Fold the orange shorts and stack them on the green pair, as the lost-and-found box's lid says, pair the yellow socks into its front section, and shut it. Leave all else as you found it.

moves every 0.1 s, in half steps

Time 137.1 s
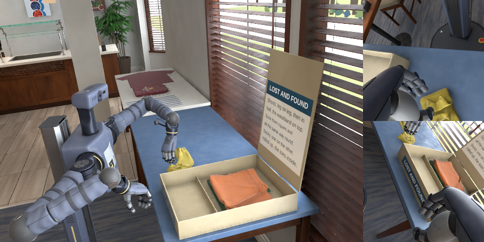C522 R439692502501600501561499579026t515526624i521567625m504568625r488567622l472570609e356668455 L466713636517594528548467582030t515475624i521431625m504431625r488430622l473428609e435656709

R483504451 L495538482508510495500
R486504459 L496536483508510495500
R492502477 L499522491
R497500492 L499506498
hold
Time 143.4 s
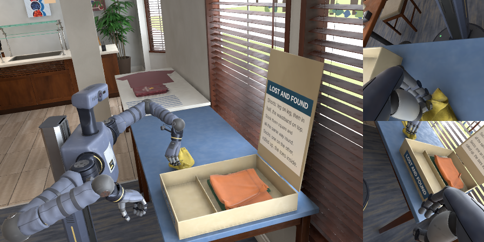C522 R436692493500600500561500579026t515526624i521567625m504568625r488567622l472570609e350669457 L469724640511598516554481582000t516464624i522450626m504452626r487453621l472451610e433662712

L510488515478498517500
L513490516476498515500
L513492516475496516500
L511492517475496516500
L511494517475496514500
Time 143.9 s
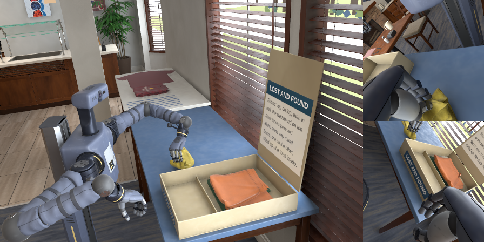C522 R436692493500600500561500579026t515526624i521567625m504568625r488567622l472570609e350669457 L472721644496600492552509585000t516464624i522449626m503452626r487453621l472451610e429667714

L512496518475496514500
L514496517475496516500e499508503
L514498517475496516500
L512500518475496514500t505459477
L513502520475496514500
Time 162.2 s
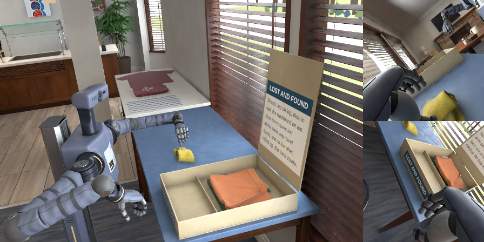C522 R436692493500600500561500579026t515526624i521567625m504568625r488567622l472570609e350670457 L479715688510577437488563576058t515490624i521417625m504417625r488416622l473414609e400694722

L499478498525502503500
L502478492527502504500
L502478489528502503500
L503478486528504503500
L502478482529504505500
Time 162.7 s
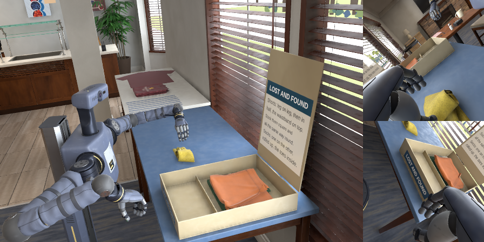C522 R435692493500600500561500579026t515526624i521567625m504568625r488567622l472570609e351670457 L480709686505591460489541591058t515490624i521417625m504417625r488416622l473414609e401688724

L503482479529504505500
L505484478530504502500
L504488476531504504500e522486498
L504492476531504504500
L505494478530504502500
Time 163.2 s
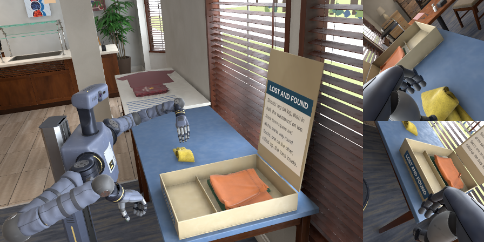C522 R435692493500600500561500579026t515526624i521567625m504568625r488567622l472570609e351670457 L481707681501599488492512599058t515490624i521417625m504417625r488416622l473414609e408685723

L504498476530504502500
L504500476530502502500
L504500476530502502500
L504500473529504500500
L504502473529504500500
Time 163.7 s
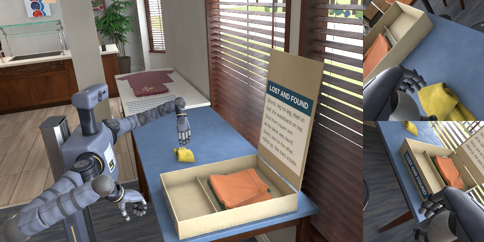C522 R435692493500600500561500579026t515526624i521567625m504568625r488567622l472570609e351670457 L482707675500598517495483598058t515490624i521417625m504417625r488416622l473414609e417686719

L504504473527504502500
L504504473524504501500
L504504473524504501500e532492484
L503506475524502501500e528480489
L502508477522502500500e526482488
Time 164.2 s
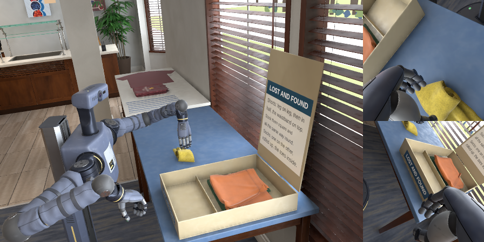C522 R435692493500600500561500579026t515526624i521567625m504568625r488567622l472570609e350670457 L483708669500591541498459591058t515490624i521417625m504417625r488416622l473414609e427684714

L503508479520504501500e528488484
L502506482517502501500e525488486
L502504489510500501500e513492494
Le505500497
hold
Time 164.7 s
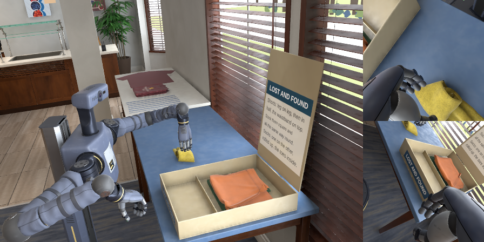C522 R436692493500600500561500579026t515526624i521567625m504568625r488567622l472570609e350670457 L483709666499587550499450587058t515490624i521417625m504417625r488416622l473414609e432682711

hold
L501506494
L501512490503498501500e501490502
L501516487504496500500e504490500
L504518488504494500500e508496495
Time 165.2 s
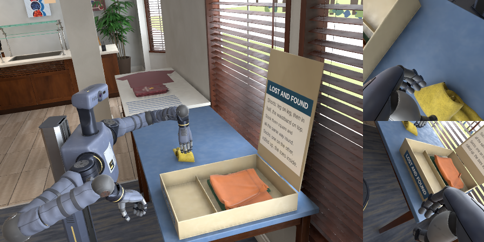C522 R435692493500600500561500579026t515526624i521567625m504568625r488567622l472570609e351670457 L483712664498585552497448585058t515490624i521417625m504417625r488416622l473414609e432681711

L504522488506494501500
L504524488506494501500
L502528489507494500500
L503530493506494498500
L502532496504496500500
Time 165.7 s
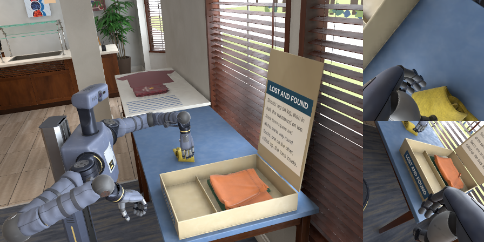C522 R436692493500600500561500579026t515526624i521567625m504568625r488567622l472570609e351670457 L484719662495582557493443582058t515490624i521417625m504417625r488416622l473414609e435683709

L501532497
L500530500500498500500
L500526500502498499500
L500522504
L500518507
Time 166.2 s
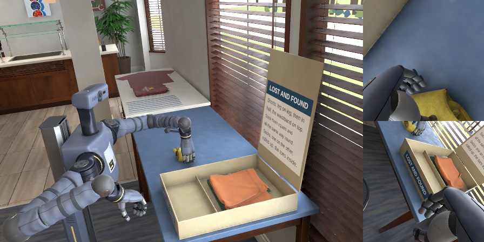C522 R435692493500600500561500579026t515526624i521567625m504568625r488567622l472570609e350670457 L484727662494581558492442581058t515490624i521417625m504417625r488416622l473414609e434686709

L499512513
L497508514
L498504508500500500500
hold
hold
hold
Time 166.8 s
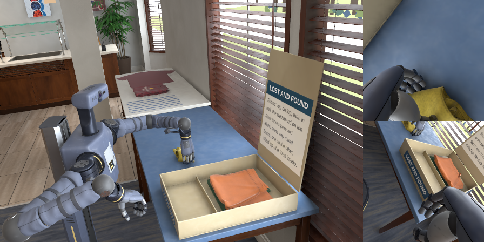C522 R436692493500600500561500579026t515526624i521567625m504568625r488567622l472570609e350670457 L484728664494581558491442581058t515490624i521417625m504417625r488416622l473414609e432686710

L501500502t500495500i500504500m500504500r500504500l500505500
L499502503t500494500i500505500m500505500r500505500l500506500
L499502503i500505500m500505500r500505500l500506500
L499502503t500496500i500505500m500505500r500505500l500506500
L499502503t500496500i500505500m500505500r500505500l500506500
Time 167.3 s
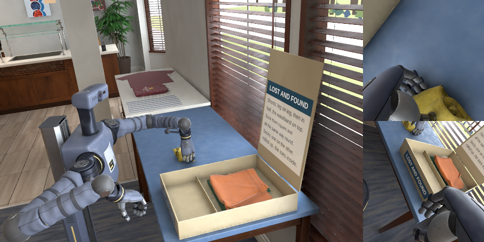C522 R435692493500600500561500579026t515526624i521567625m504568625r488567622l472570609e350670457 L484728665494581558492442581045t515484624i521423625m504423625r488423622l473422609e432686710

L498502504i500505500m500505500r500505500l500506500
L498502504t500497500i500505500m500505500r500505500l500506500
L499502503t500496500i500505500m500505500r500505500l500505500
L499502503i500505500m500505500r500505500l500505500
L499504503t499496500i500505500m500505500r500505500l500505500
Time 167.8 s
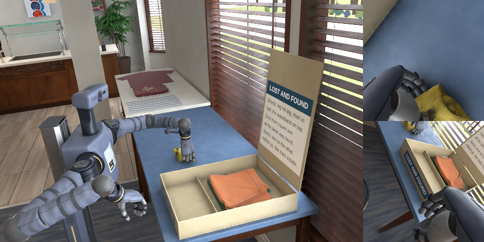C522 R436692493500600500561500579026t515526624i521567625m504568625r488567622l472570609e351670457 L484729666494581558491442581033t516479624i521431625m504431625r488431622l472431609e431686711

L499504503t499496500i500505500m500505500r500505500l500505500
L499502503t500496500i500505500m500505500r500505500l500505500
L499502503t500496500i500505500m500505500r500505500l500505500
L499502503t500496500i500505500m500505500r500505500l500505500
L500502504t500496500i500505500m500505500r500505500l500504500
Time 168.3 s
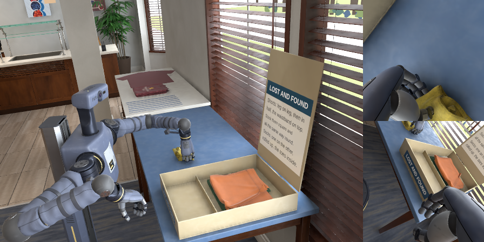C522 R435692493500600500561500579026t515526624i521567625m504568625r488567622l472570609e351670457 L484730667494581558491442581021t515474624i521438625m504438626r488437622l472438609e431687711

Lt500495500i500505500m500506500r500505500l500505500
L499502503t500495500i500505500m500506500r500505500l500505500
L499502503t500495500i500505500m500506500r500505500l500505500
L499502503t500495500i500505500m500506500r500505500l500505500
L499502503t500495500i500506500m500506500r500505500l500505500
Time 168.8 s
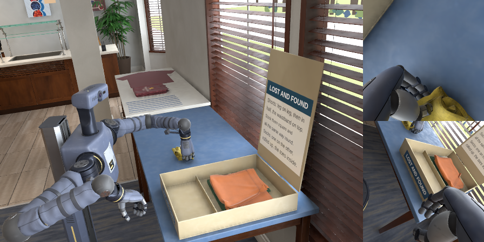C522 R435692493500600500561500579026t515526624i521567625m504568625r488567622l472570609e350670457 L484730667494581558491442581006t515467625i521445626m504447626r488446622l472446609e430687711

L499502503t500494500i500506500m500506500r500505500l501505500
Lt500493499i500507498m500506499r500506500l501504500
Lt500492499r500505500
Lt501487496i500507497m500505497
Lt503470489i498514494m501509495
Lt506456478i497521489m502513492
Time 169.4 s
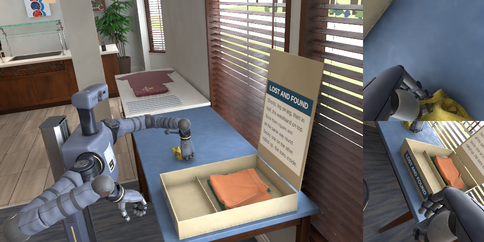C522 R435692493500600500561500579026t515526624i521567625m504568625r488567622l472570609e350670457 L484731668494581558491442581002t515468626i522451625m503451626r488453622l473451609e430687711

Lt506453475i496524488m502514492
hold
hold
hold
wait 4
L498494504493500500500
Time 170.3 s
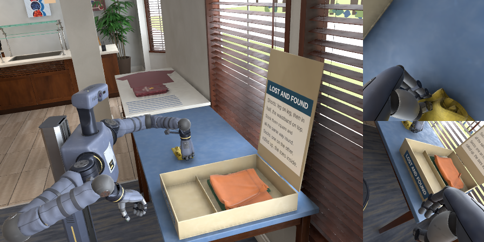C522 R435692493500600500561500579026t515526624i521567625m504568625r488567622l472570609e351670457 L484731668494581558491442581000t515465625i522449626m504451626r488453622l473451609e430687711

L497486507487500499500
L498482511484500498500
L498480511482500498500
L499482513480498499500
L499482513480500499500
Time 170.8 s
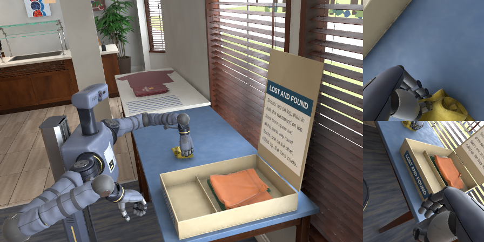C522 R435692493500600500561500579026t515526624i521567625m504568625r488567622l472570609e351670457 L483726670495590544490455589000t515465625i522449626m504451626r488453622l473451609e424685716

L498482516477500498500
L496482519476498496500
L495482522476498496500
L495482522475500497500
L495484522475500497500
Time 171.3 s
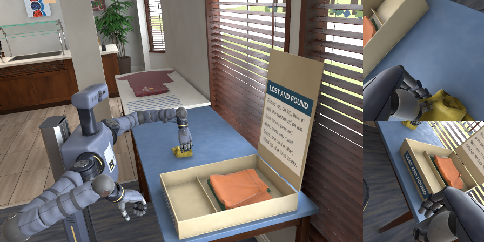C522 R435692493500600500561500579026t515526624i521567625m504568625r488567622l472570609e351670457 L482722674498597523489477597000t515465625i522449626m504450627r488453622l473451609e415682720

L495484525475500497500
L494488528475498497500
L494490528473498496500
L494490528472498497500
L495490529472498497500
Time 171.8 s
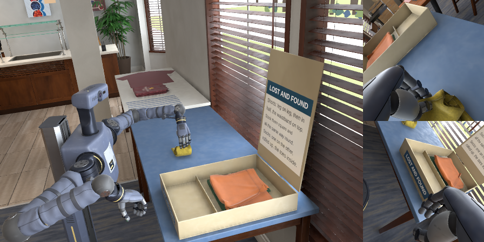C522 R435692493500600500561500579026t515526624i521567625m504568625r488567622l472570609e351670457 L481718680501600497488503599000t515465625i522448626m504450627r488453622l473451609e406680724

L495492529472498497500
L493494530472498497500
L493496530473498496500
L493498530473498496500
L493500530473498496500
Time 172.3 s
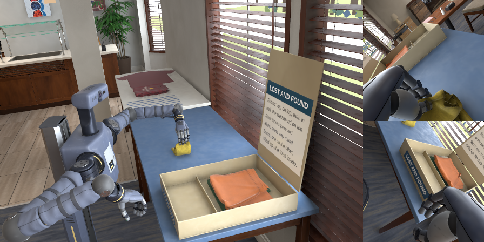C522 R435692493500600500561500579026t515526624i521567625m504568625r488567622l472570609e350670457 L480716688505596471486529595000t515464625i522448626m504450627r488453622l473451609e400678726

L495502532473498496500
L493502530473498496500
L492504529475498497500
L493504530475498497500
L492506529476498496500m502515491e506510498
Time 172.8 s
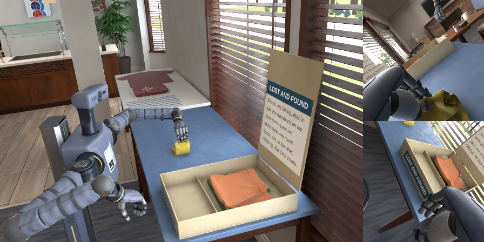C522 R435692493500600500561500579026t515526624i521567625m504568625r488567622l472570609e350670457 L478716695509585448486553584000t515464625i522448626m504450627r488453622l473451609e399680725

L492506529476500496500e508506497
L492508529476500496500e511514495
L494510528478498495500e510526493
L494514528479498497500e513530491
L494518528482498498500e517538489
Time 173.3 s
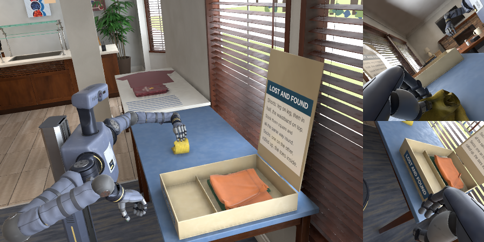C522 R435692493500600500561500579026t515526624i521567625m504568625r488567622l472570609e350670457 L476718703513571431487570570000t515464625i522448626m503450627r488453622l473451609e401685724

L494522528483498496500e517542486
L493526526483500496500
L495522522484500498500
L498512511
L499504503
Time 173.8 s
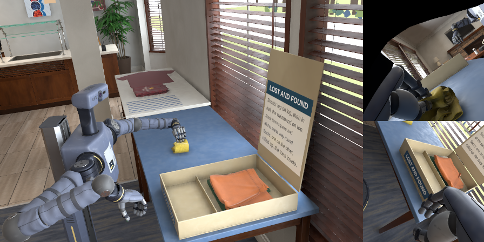C522 R436692494500600500561500579026t515526624i521567625m504568625r488567622l472570609e350670457 L475723709515561422488580559000t515463625i522447626m503450627r488453622l473451609e407694720

L500500500500500500500
hold
L500500500
hold
hold
hold
Lt506458476
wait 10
L499500503t505460479i496526487m502513492r500499500l499499501
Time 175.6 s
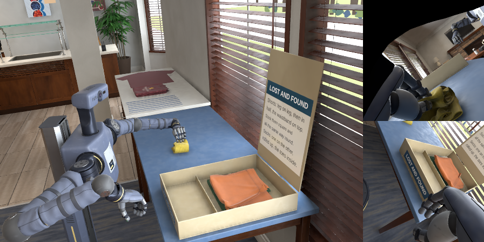C522 R435692493500600500561500579026t515526624i521567625m504568625r488567622l472570609e350670457 L475723709515561422488580560000t515463625i522447626m503450627r488453622l473451609e407694720

L497498507503500501500t502481492i498506497m501496498r499490502l496488503e502508499
L498498508503502501500t500518502i499475502m499468502r497463503l497468502e503510493
L498500508503502501500t499539500i499459499m498458499r499456500l501462498e507506496
L498498508t500547500i499459498m499465498r500468498l502469496e505504497
L497498507503502501500t500528498i500477497m501484497r503487497e505504497
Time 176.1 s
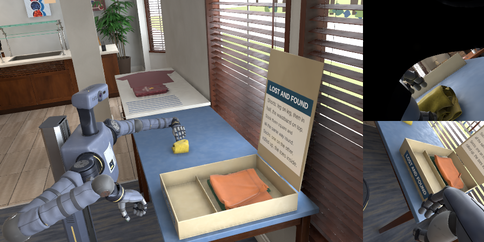C522 R436692493500600500561500579026t515526624i521567625m504568625r488567622l472570609e351670457 L475723711515562423489578561069t515494626i521410627m504410627r486411624l471413610e408696719

L497500507t500509498m500493498r502492498l502491497e507504496
L500498507503500501500l502494498e505502497
L500498504504500502500t500499500
L498496501506500501500l500498499
L498496501506500501500
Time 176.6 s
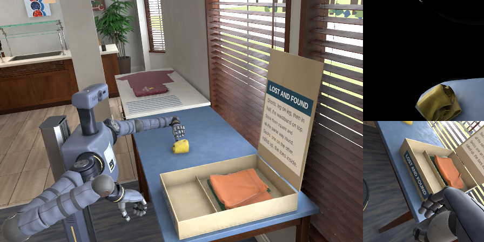C522 R436692493500600500561500579026t515526624i521567625m504568625r488567622l472570609e350670457 L474723712513565425488576564084t515503624i521403625m504403625r488403622l473404607e408696719

L498496501506500501500
L500494500504500500500
L500494500504500500500
L500496500506500501500
L498496501506500501500
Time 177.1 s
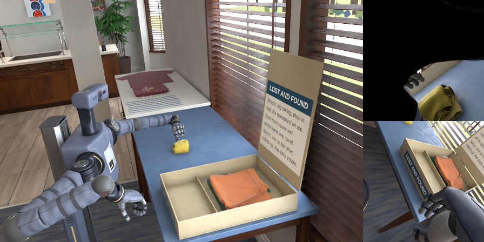C522 R435692493500600500561500579026t515526624i521567625m504568625r488567622l472570609e350670457 L474722713513569429488573568084t515503624i521403625m504403625r488403622l473405607e407694720

L498496501506500501500
L500496500506500501500
L501496497
L501498494504500500500
L501500494506500501500
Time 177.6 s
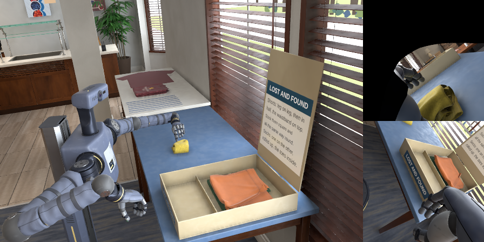C522 R436692493500600500561500579026t515526624i521567625m504568625r488567622l472570609e350670457 L474721712512572432488569571084t515503624i521403625m504403625r488403622l473405607e405692721

L501498494506500501500
L501498494506500501500
L500500493506500501500
L500500493
L501498494504500500500
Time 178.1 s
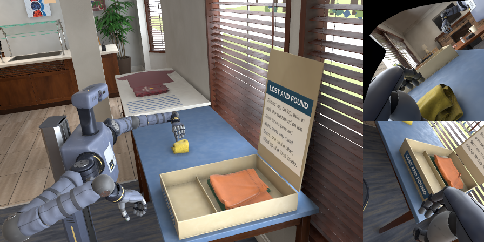C522 R435692493500600500561500579026t515526624i521567625m504568625r488567622l472570609e350670457 L474721711512575435487566574084t515503624i521403625m504403625r488403622l473405607e403691722

L501498494506500501500
L501498494506500501500
L501500494506500501500
L501500494
L501500497503500501500
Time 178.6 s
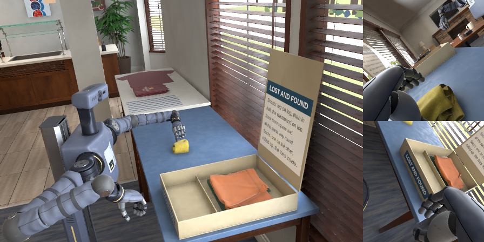C522 R435692493500600500561500579026t515526624i521567625m504568625r488567622l472570609e350670457 L475721709511579439486562577084t515503624i521403625m504403625r488403622l473405607e402689723

hold
hold
L499504498
L500510496503500501500
L500514493506500501500
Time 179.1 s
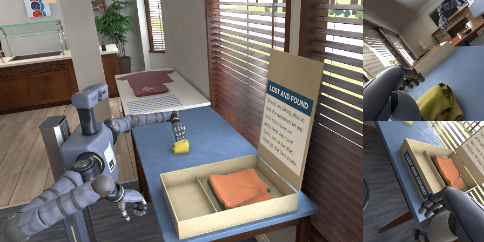C522 R435692493500600500561500579026t515526624i521567625m504568625r488567622l472570609e350670457 L474722709511579440486561578084t515503624i521403625m504403625r488403622l473405607e401689723

L499514491507500500500
L501514490507500500500
L502514489506500501500
L502510489504500502500
L502508492503500501500
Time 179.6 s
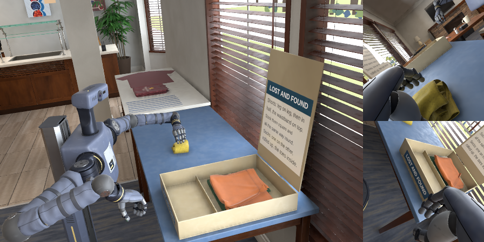C522 R436692493500600500561500579026t515526624i521567625m504568625r488567622l472570609e350670457 L475726706509583445486556582084t515503624i521403625m504403625r488403622l473405607e400689724

L501504494
hold
L500502500500500500500
hold
Lt499496500i500504500m500504500r500504500l500504502
L501502497t500488500i500512500m500512500r500512500l500512502
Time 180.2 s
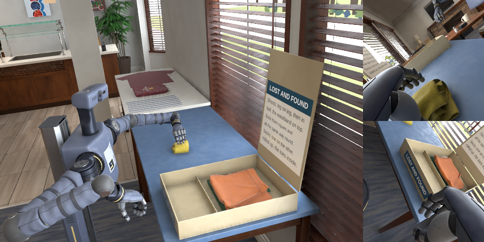C522 R435692493500600500561500579026t515526624i521567625m504568625r488567622l472570609e350670457 L475726706510584446486555582082t515501624i521404626m504404625r488404622l473405607e400689724

L501504497t500488500m500512500r500512500
L501504497t500488500i500511500m500512500r500512500l500511500
L500504496t500489500i500512500m500512500r500512500l500512500
L501502494t500490500i500512500m500512500r500512500l500513500
L502502496t500490500i500512500m500512500r500512500l500513500
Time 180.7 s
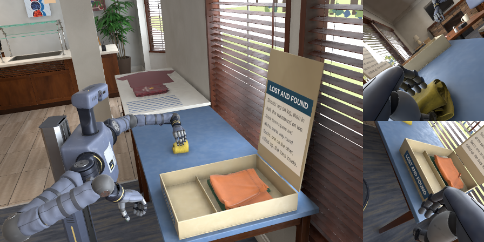C522 R435692493500600500561500579026t515526624i521567625m504568625r488567622l472570609e350670457 L475728705510584446486555582045t515484624i521424626m504424625r488424622l473426609e399689724

L502504496t500491500i500513500m500512500r500512500l500510500
L501504497t500490500i500512500m500512500r500511500l500505500
L501504497t500489500i500506500m500505500r500505500l500503500
L500504496t500499500r500505500l500503500
Lt501485495i499511497m500505498r500507500l500507500
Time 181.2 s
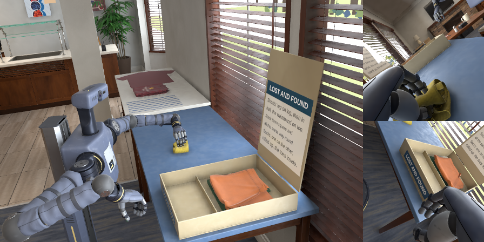C522 R435692493500600500561500579026t515526624i521567625m504568625r488567622l472570609e350670457 L475729704510584446486555582020t515471625i521436626m504436626r488437622l472436609e399689723

Lt503471488i499520493m501511496r500508500l500507500
Lt504464483i499522491m501513495
Lt503473488i499517493m501509497
Lt502477490i499516494m500507498r500503499l500501500
L502502499t502481492i499514495r500504499l500502500
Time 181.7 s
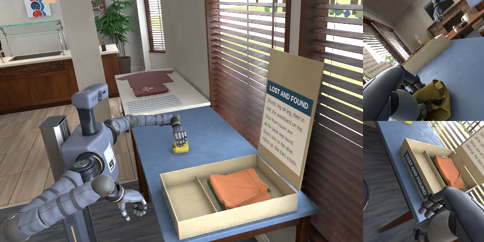C522 R435692493500600500561500579026t515526624i521567625m504568625r488567622l472570609e350670457 L475729703510584446486555582006t516463622i520442625m505442624r488444622l472443609e399689723

Lt501486495i500512496m500506498r500504499l500503500
Lt500490497i500510497m500505499r500504500
Lt500494498i500508498m500504499
L499500498t500495499i499506498m500503499r500503499l500501500
Lt499496500i499505499m500502500r500503499l500501500
Lt499497500i500504499
Lt499497500
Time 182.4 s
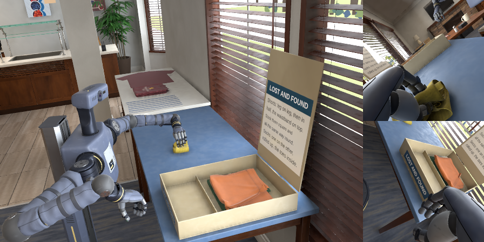C522 R435692493500600500561500579026t515526624i521567625m504568625r488567622l472570609e350670457 L475729703510584446486555582009t516467624i521443625m504443625r487448622l472447609e399689724

Lr500503500l500501500
Lt500497499
Li499503500l500501500
Lr501502499
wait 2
Lt500493499i500504499m500502500
Lt501481494i500510496m500506498
Lt503467486i499518492m501509496l501501500
Lt505458478i498524488m501513494r500503499
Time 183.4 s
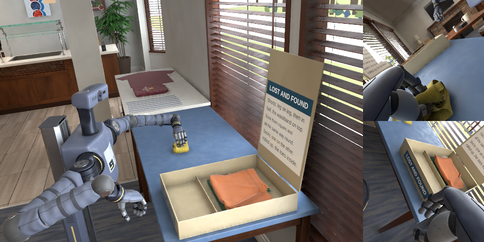C522 R435692493500600500561500579026t515526624i521567625m504568625r488567622l472570609e350670457 L475729703510584446486555582005t516466624i521446626m504445625r487449622l472449609e399689723

hold
Ll500501500
L500500500t505459478i498525488m501513494r500503499l500502500
L502490499
L501480497i498526488
L500474496m499513493
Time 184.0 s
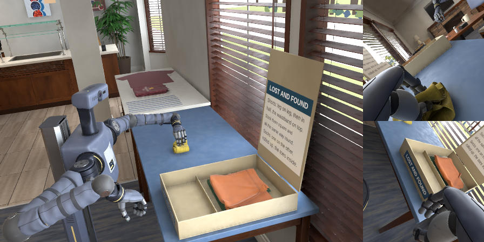C522 R436692493500600500561500579026t515526624i521567625m504568625r488567622l472570609e350670457 L475726703510584446486555582004t517465624i520446626m506447626r487451622l473451609e399688724

L500470496t504459477
L500468496i498527487m499513493
L500468493t505458477
L501468490
L500468488m500514493
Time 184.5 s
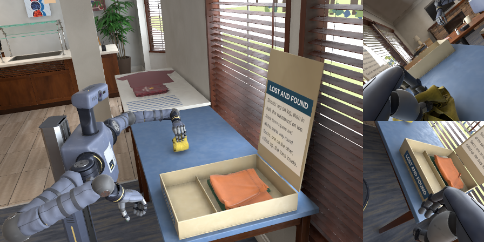C522 R436692493500600500561500579026t515526624i521567625m504568625r488567622l472570609e350670457 L475717701510584446486555582004t517465624i521446626m506447626r487452622l473451609e397685725

L498466482
L500464478501498502500
L502464473
L501464468
L499464462
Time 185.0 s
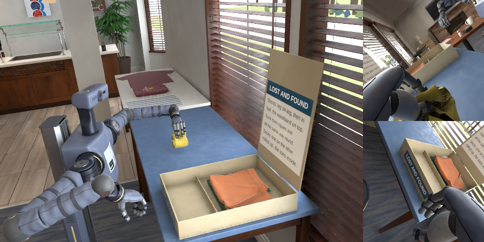C522 R436692493500600500561500579026t515526624i521567625m504568625r488567622l472570609e350670457 L475707693510584447485554583003t517465625i522447626m509447626r487452622l473451609e394679726

L502464458502500499500
L502466456
L503468453
L502474451
L502478451500498500500
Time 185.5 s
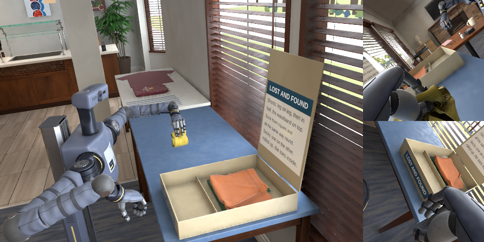C522 R436692493500600500561500579026t515526624i521567625m504568625r488567622l472570609e350670457 L476699680510585448485553583003t517465625i522447626m509447626r487452622l473451609e393676727

L502482451
L502484448500498500500e503494501
L503486446
L502486448502498499500
L501492468
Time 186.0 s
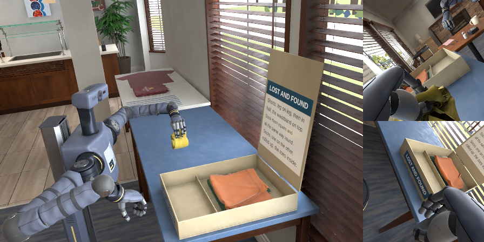C522 R436692493500600500561500579026t515526624i521567625m504568625r488567622l472570609e350669457 L476695666511585449483552584003t517465625i522447626m509447626r487452622l473451609e394676727

L501496490500500500500
hold
hold
hold
hold
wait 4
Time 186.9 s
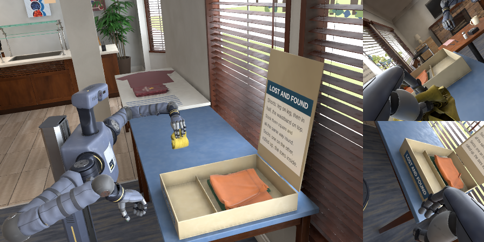C522 R436692493500600500561500579026t515526624i521567625m504568625r488567622l472570609e350669457 L476695666510585449483552584003t517465625i522447626m509447626r487452622l473451609e395676727

L500498488
L501496476
L501494468
L502492466
L502492463503498501500
